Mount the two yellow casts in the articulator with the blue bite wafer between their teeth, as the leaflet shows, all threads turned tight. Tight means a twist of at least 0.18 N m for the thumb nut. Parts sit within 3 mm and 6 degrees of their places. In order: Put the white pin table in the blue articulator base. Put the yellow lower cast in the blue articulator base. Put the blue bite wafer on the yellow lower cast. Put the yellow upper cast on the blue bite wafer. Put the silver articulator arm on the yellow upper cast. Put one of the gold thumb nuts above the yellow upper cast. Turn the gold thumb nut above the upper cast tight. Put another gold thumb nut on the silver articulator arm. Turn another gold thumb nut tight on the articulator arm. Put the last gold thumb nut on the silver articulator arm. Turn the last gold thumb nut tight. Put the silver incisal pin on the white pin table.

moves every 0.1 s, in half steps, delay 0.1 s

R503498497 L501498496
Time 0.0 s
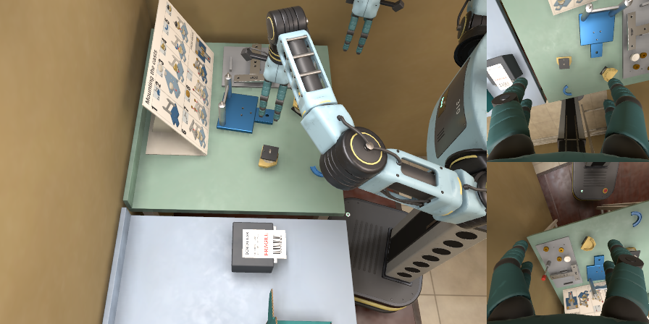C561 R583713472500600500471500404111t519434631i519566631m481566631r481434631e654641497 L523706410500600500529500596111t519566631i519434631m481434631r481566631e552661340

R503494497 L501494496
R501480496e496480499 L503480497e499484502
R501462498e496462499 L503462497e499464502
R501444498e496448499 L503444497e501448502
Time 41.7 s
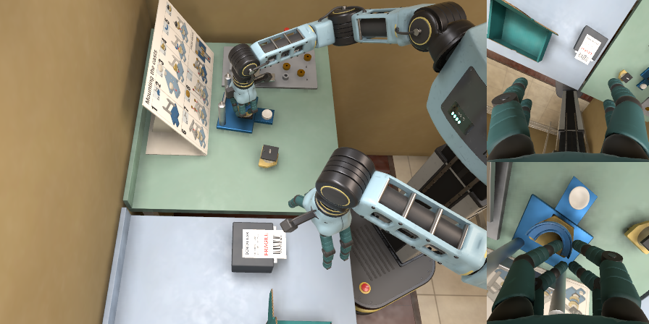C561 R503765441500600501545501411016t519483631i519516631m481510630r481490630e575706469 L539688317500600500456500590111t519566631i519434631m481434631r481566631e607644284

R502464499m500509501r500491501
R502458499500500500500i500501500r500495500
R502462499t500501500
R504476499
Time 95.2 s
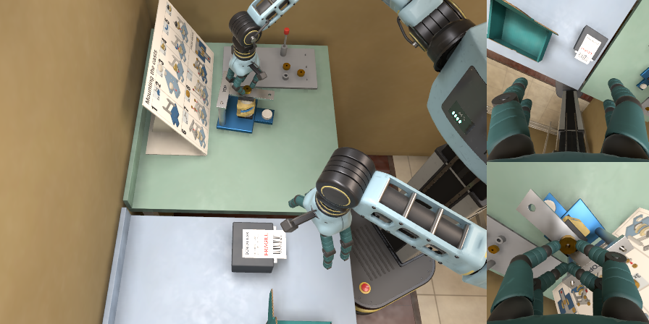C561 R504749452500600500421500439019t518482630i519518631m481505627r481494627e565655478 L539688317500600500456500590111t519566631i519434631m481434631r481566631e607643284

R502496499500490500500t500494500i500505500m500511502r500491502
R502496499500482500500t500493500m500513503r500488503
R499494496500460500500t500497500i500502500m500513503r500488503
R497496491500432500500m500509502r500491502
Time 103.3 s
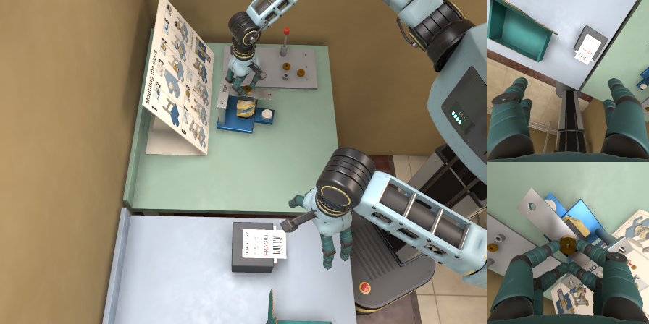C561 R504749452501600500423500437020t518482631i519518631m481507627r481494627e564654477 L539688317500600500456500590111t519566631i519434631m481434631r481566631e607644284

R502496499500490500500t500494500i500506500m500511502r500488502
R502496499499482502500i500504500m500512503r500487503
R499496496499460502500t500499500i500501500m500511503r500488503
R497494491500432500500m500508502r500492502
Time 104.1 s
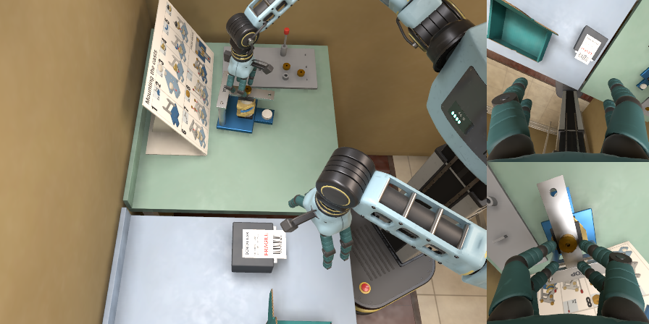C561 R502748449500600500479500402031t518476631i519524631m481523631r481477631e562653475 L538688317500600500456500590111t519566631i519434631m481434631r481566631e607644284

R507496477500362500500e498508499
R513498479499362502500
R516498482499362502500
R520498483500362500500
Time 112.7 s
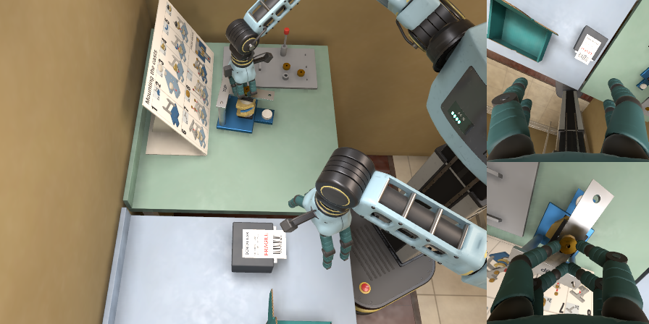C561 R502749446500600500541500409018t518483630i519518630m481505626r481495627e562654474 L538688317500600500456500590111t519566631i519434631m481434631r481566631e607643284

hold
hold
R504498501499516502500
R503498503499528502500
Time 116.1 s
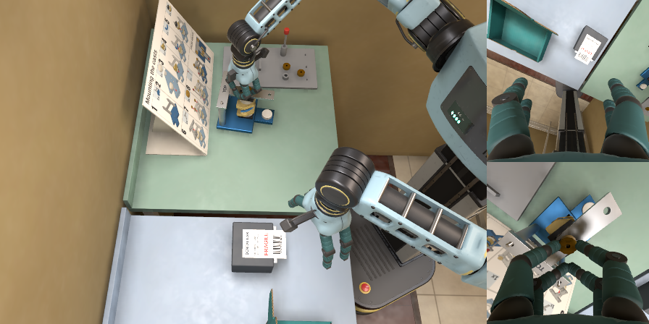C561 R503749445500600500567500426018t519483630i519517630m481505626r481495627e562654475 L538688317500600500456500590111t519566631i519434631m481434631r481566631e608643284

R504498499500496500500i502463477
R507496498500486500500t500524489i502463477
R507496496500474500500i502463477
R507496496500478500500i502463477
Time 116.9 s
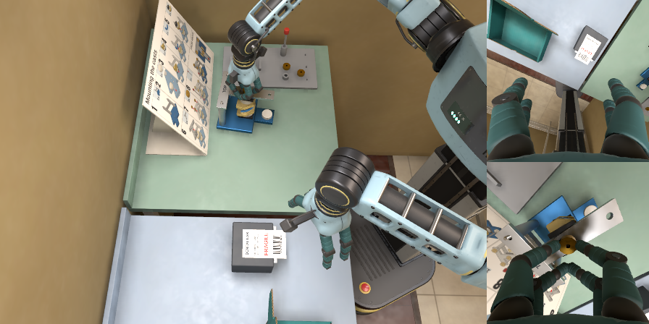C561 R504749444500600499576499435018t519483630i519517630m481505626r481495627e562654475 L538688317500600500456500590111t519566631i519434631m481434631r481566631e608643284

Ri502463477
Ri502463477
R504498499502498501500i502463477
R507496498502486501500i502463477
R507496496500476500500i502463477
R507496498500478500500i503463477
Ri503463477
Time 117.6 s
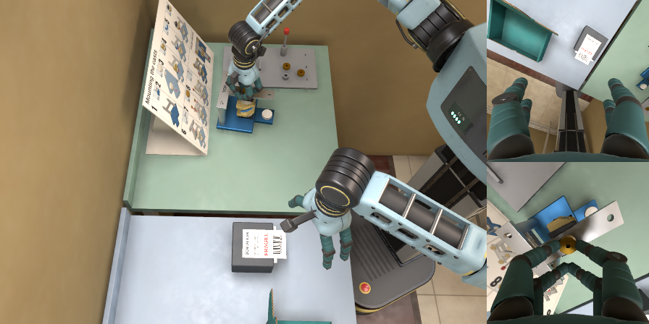C561 R504749444500600500580500440018t519483630i519517630m481505626r481495627e562654475 L538688317500600500456500590111t519566631i519434631m481434631r481566631e608643284

Ri503463477
Ri503463477
Rt499524489i503463477
Ri503463477
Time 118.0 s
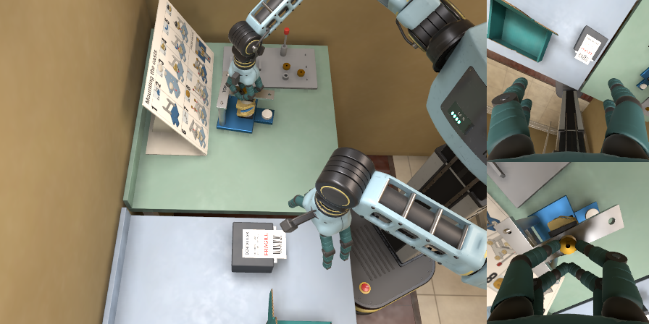C561 R504749444500600500583500444018t519483630i519517630m481505626r481495627e563654475 L538688317500600500456500590111t519566631i519434631m481434631r481566631e608643284

Ri503463477
R504496499500498500500i503463477
R507496498500488500500i503463477
R507496496500478500500i503463477
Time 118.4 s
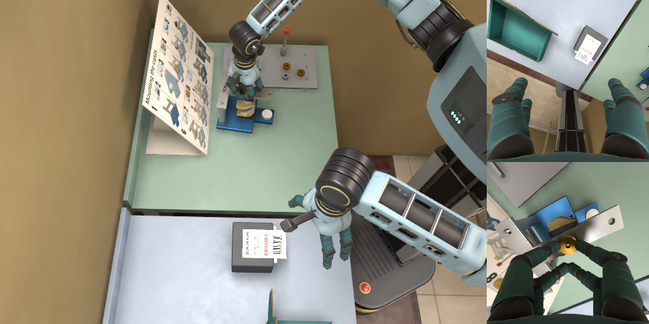C561 R504749444500600500584500445018t518483630i519517630m481505626r481495627e563654475 L538688317500600500456500590111t519566631i519434631m481434631r481566631e607643284

R507496496500478500500i503463477
R507496498i503463477
Ri503463477
Ri503463477
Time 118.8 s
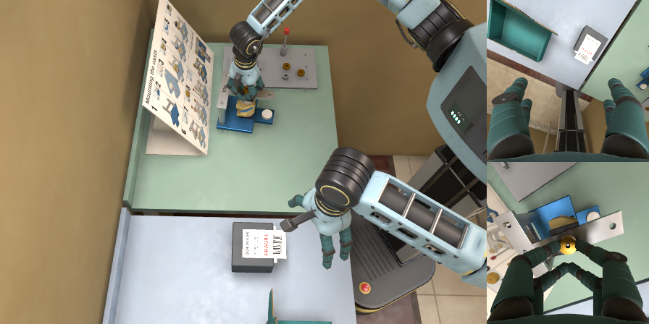C561 R505749444500600500588500453018t518483630i519517630m481505626r481495627e563654475 L538688317500600500456500590111t519566631i519434631m481434631r481566631e607643284

Ri503463477
Ri503463477
Ri503463477
R504496499500498500500i503463477
R507496498500488500500i503463476
R507496498500480500500i503463476
R507496498500480500500i503463476
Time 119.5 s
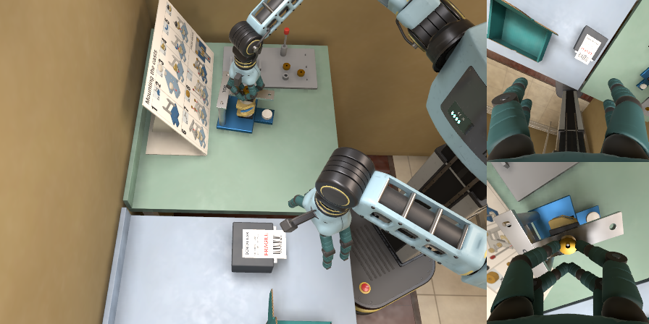C561 R505749444500600500589500455018t518483630i519517630m481505626r481495627e563654475 L538688317500600500456500590111t519566631i519434631m481434631r481566631e608643284

Ri503463476
Ri503463476
Ri503463476
Ri503463476
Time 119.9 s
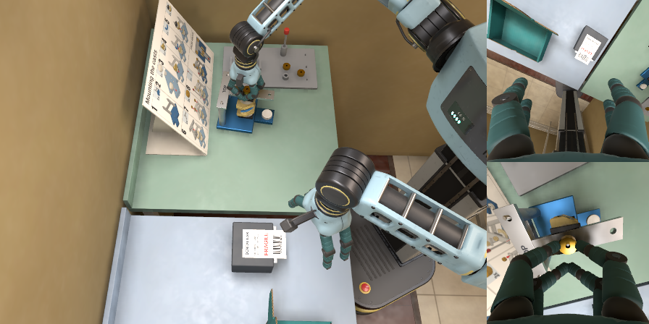C561 R505749444500600500593500463018t518483630i519517630m481505626r481495627e563655476 L538688317500600500456500590111t519566631i519434631m481434631r481566631e608643284

Ri503463476
Ri503463476
R504496499500498500500i503463476
R507496498500488500500i503463476
R509496498499478502500i503463476e503510505
R509496498499480502500i503463476
Ri503463476
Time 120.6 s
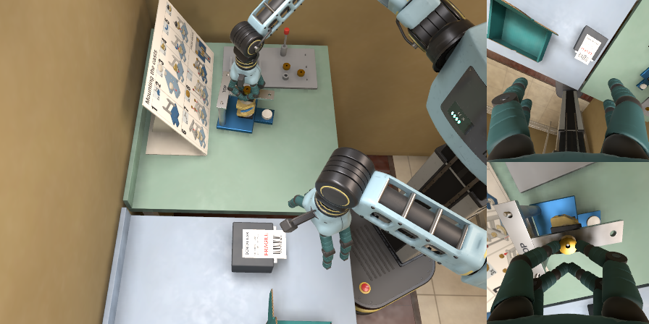C561 R505749444500600499596500471018t518483630i519517630m481505626r481495627e564656477 L538688317500600500456500590111t519566631i519434631m481434631r481566631e607644284

R504496499500496500500i503463476
R504496499i503463476
Ri503463476
Ri503463476
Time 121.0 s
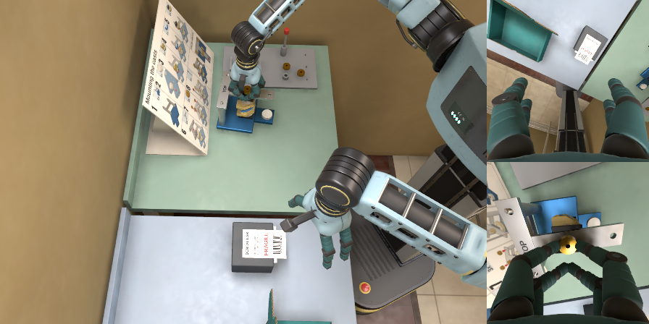C561 R505749444500600499596500473018t518483630i519517630m481505626r481495627e564656477 L538688317500600500456500590111t519566631i519434631m481434631r481566631e608644284

Ri503463476
R504496499502498501500i503463476
R507496498502488501500i503463476
R509496498500478500500i503463476
R509496498500480500500i503463476
R506496500500488500500i503463476
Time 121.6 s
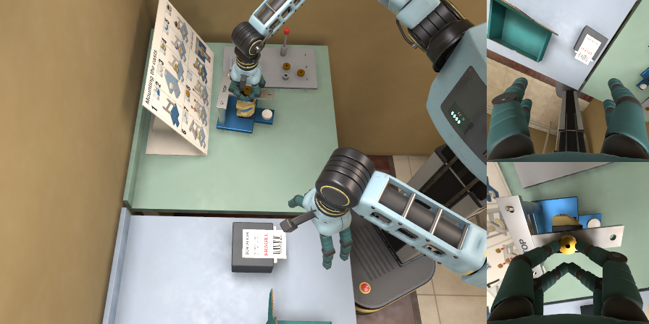C561 R506749443500600500598500479018t518483630i519517630m481505626r481495627e564656477 L538688317500600500456500590111t519566631i519434631m481434631r481566631e607644284

Ri503463476
Ri503463476
Ri503463476
Ri503463476
Ri503463476
R504496499500498500500i503463476
R507496498500486500500i503463476
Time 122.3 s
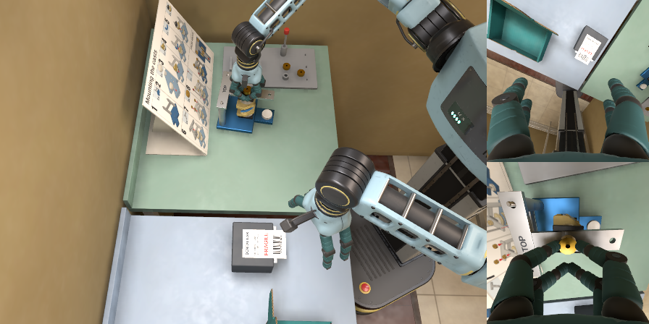C561 R506749443500600500599500484018t518483630i519517630m481505626r481495627e564656477 L538688317500600500456500590111t519566631i519434631m481434631r481566631e607644284

R509496498500476500500i503463476
Ri503463476
R506496500500488500500i503463476
Ri503463476
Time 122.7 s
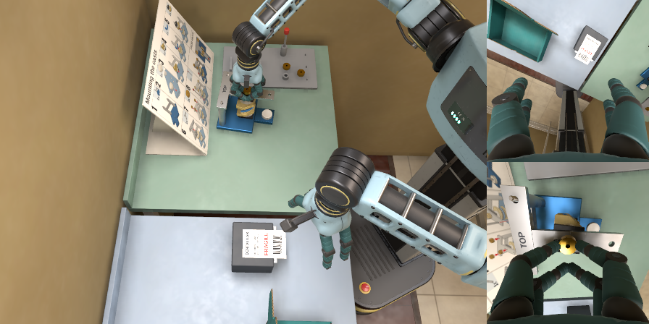C561 R506749443500600499600500494018t518483630i519517630m481505626r481495627e565656477 L538688317500600500456500590111t519566631i519434631m481434631r481566631e607644284

Ri503463476
Ri503463476
Ri503463476
Ri503463476
R504496499502498501500i503463476
R507496498502488501500i503463476
R509496498500474500500i503463476
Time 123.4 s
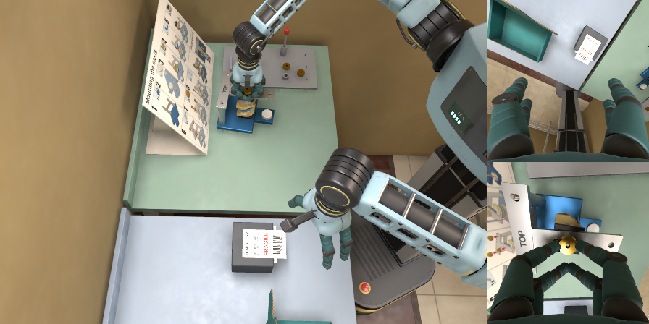C561 R507749443500600500600500496018t518483630i519517630m481505626r481495627e565656477 L538688317500600500456500590111t519566631i519434631m481434631r481566631e607644284

R511496499500464500500i503463476
R511494499500460500500i503463476
R512494502500460500500i503463476
R510494501500460500500i503463476
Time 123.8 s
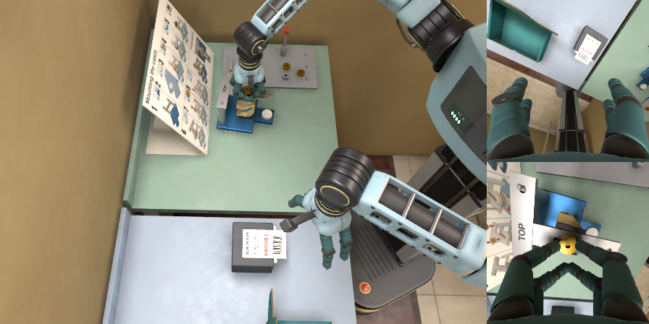C561 R508749443500600500599500517018t518483630i519517630m481505626r481495627e566657478 L538688317500600500456500590111t519566631i519434631m481434631r481566631e607644284

R510496501500460500500i503463476
R510496501500462500500i503463476
R508494500500472500500i503463476
Ri503463476
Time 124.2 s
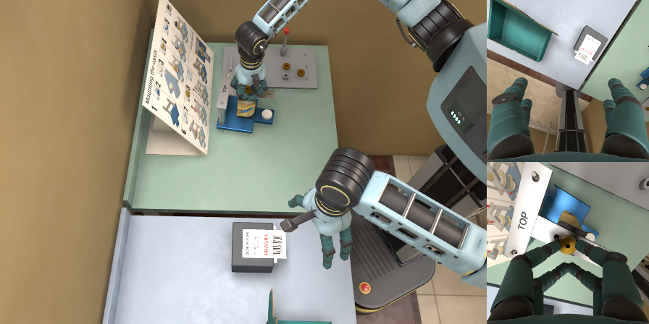C561 R509749444500600499593500537018t518483630i519517630m481505626r481495627e566657479 L538688317500600500456500590111t519566631i519434631m481434631r481566631e607644284

Ri503463476
R504496499i503463476
Ri503463476
Ri503463476
Ri503463476
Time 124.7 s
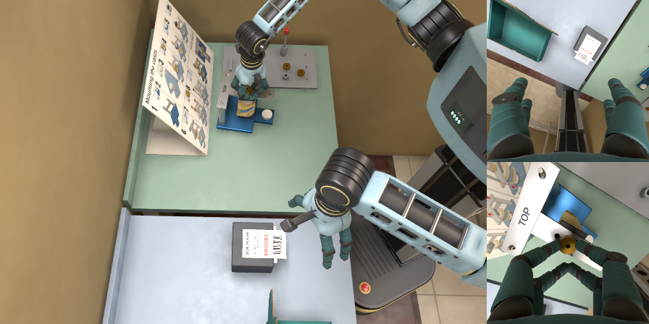C561 R509749444501600499590500543018t518483630i519517630m481505626r481495627e567658479 L538688317500600500456500590111t519566631i519434631m481434631r481566631e607644284

Ri503463476
Ri503463476
R504494499i503463476
Ri503463476
Ri503463476
R504494499i503463476
Ri503463476
Ri503463476
Ri503463476
Ri503463476
R504496499501504502500i503463476
R502498499501506502500i503463476
R502498499502508501500i503463476
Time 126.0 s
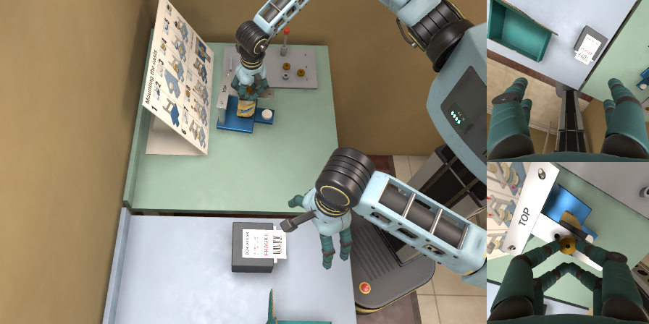C561 R509749444500600500591500541018t518483630i519517630m481505626r481495627e567658480 L538688317500600500456500590111t519566631i519434631m481434631r481566631e608644284

R502496499500514500500i503463476
R501496498500522500500i503463476
R499496498500534500500i503463476
R497496497500542500500i503463476e490494491
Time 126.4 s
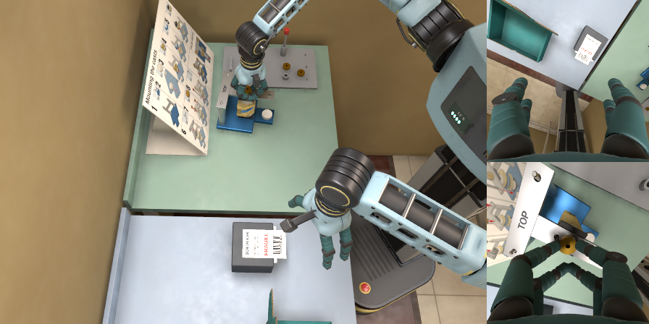C561 R508749444500600499595500530018t518483630i519517630m481505626r481495627e566657479 L538688317500600500456500590111t519566631i519434631m481434631r481566631e607644284

R496496499500550500500i503463476
R496496499502554501500i503463476
R496496501502556501500i503463476
R496496501500558500500i502463476
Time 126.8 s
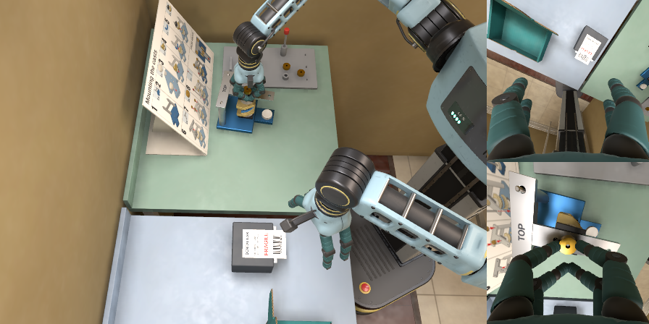C561 R507749443500600500600500499018t518483630i519517630m481505626r481495627e565656477 L538688317500600500456500590111t519566631i519434631m481434631r481566631e607643284

R496496501500558500500i502463476
R496496501500558500500i502463476
R495496503502558501500i502463476
R495496503500558500500i502463476e490498491
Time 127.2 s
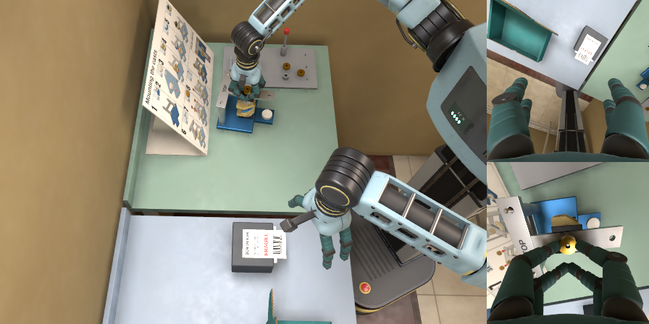C561 R505749444500600499595500469018t518483630i519517630m481505626r481495627e564655476 L538688317500600500456500590111t519566631i519434631m481434631r481566631e607643284

R495496503500556500500i502463476
R497496503500552500500i502463476
R499496504500540500500i502463476
Ri502463476
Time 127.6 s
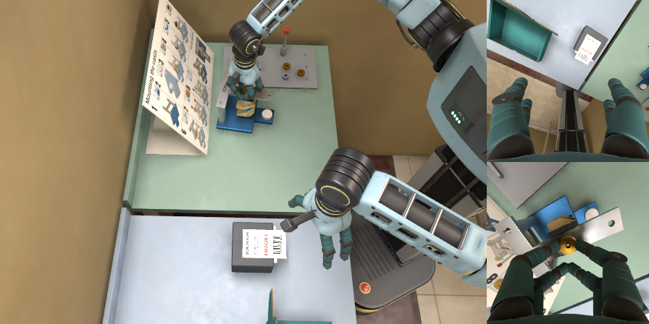C561 R504749444500600499578500438018t518483630i519517630m481505626r481495627e563655475 L539688317500600500456500590111t519566631i519434631m481434631r481566631e607643284

Ri502463476
R502496499502502501500i502463476
Ri502463476
Rt501523490i502463476
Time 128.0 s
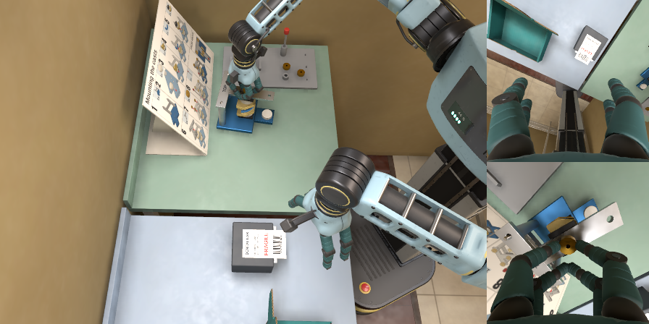C561 R504749444500600500576500435018t517483630i519517630m481505626r481495627e562654475 L539688317500600500456500590111t519566631i519434631m481434631r481566631e607643284

Ri502463476
Ri502463476
Rt500512496i501479491m500488493r500512493
R504492499t499500500i500501500m500501500r500501500
R504492499500498500500t500498500i500502500m500502500r500498500
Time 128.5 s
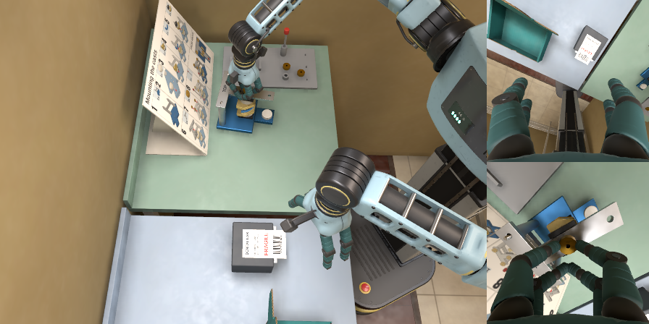C561 R504749444500600500576500435019t518483630i519518630m481506626r481495627e562654475 L539688317500600500456500590111t519566631i519434631m481434631r481566631e607643284

R504492499t500496500i500504500m500504500r500496500
R505494497500494500500t501495500i500505500m500509502r500489502
R505494497500490500500t501494500i500505500m500512503r500487503
R507496496500472500500t501498500i500502500m500512503r500487503
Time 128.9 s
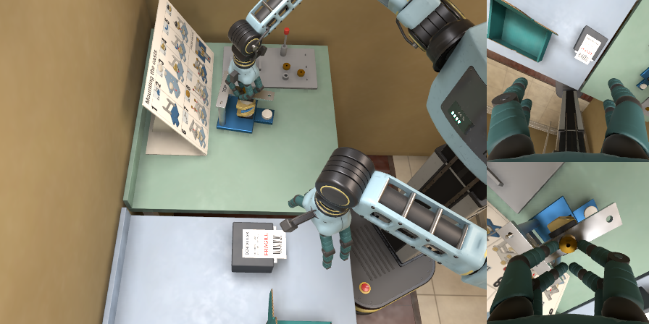C561 R504749444500600500577500436026t518479631i519522631m481510627r481491627e563654475 L538688317500600500456500590111t519566631i519434631m481434631r481566631e607643284

R512496495500446500500m500509502r500491502
R514496494500428500500r500494501
R516496496500424500500m500503501
R516496496500422500500m500502501r500498501e511512512
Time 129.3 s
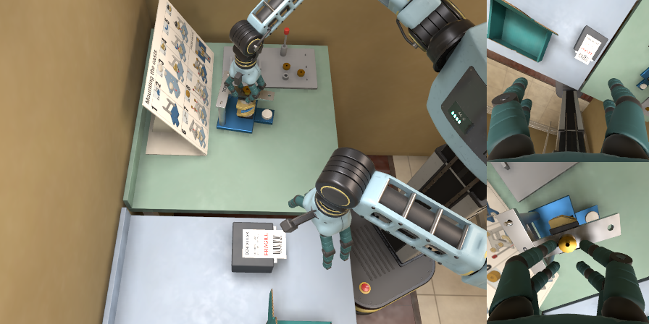C561 R505748444500600500591500458031t519476631i519524631m481522630r481479630e563655476 L538688317500600500456500590111t519566631i519434631m481434631r481566631e607643284

R517498499500414500500e511512512
R516498501500424500500
R513498500500450500500
hold
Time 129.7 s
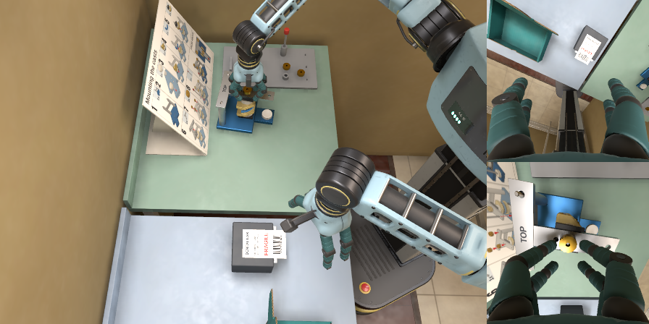C561 R507748443500600500600500506031t519477631i519524631m481523631r481477631e566657478 L539688317500600500456500590111t519566631i519434631m481434631r481566631e607644284

hold
hold
hold
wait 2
R502498501
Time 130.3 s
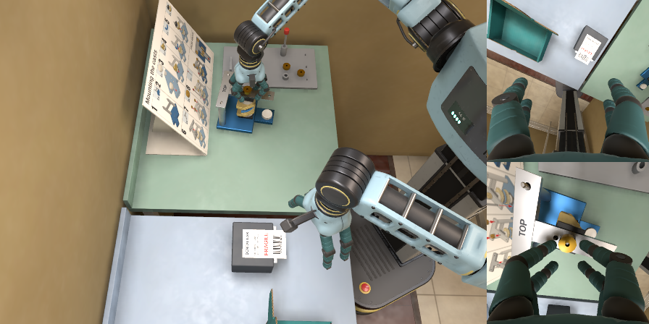C561 R508748443500600500599500515031t519477631i519524631m481524631r481477631e566657479 L539688317500600500456500590111t519566631i519434631m481434631r481566631e607644284

hold
hold
R504498499
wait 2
Rt500510500i500489500m500490500r500510500
Rt500505499i500491498m500491498r500510498
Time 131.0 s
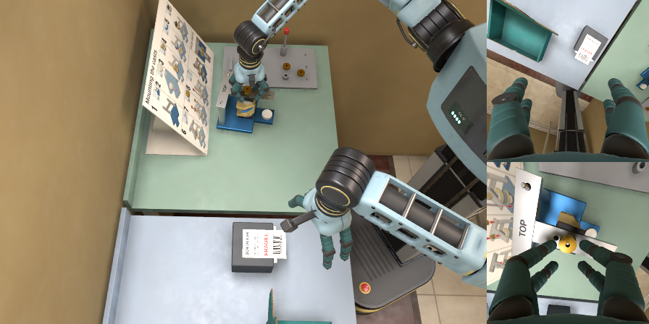C561 R508748443500600500599500515028t519478631i519523631m481522631r481478631e566657478 L539688317500600500456500590111t519566631i519434631m481434631r481566631e607644284

Rt500503500i500497500m500496500r500504500
Rt500498500m500496500r500505500
Rm500497501
hold
Rt500510497i500485495m500487495r500513494
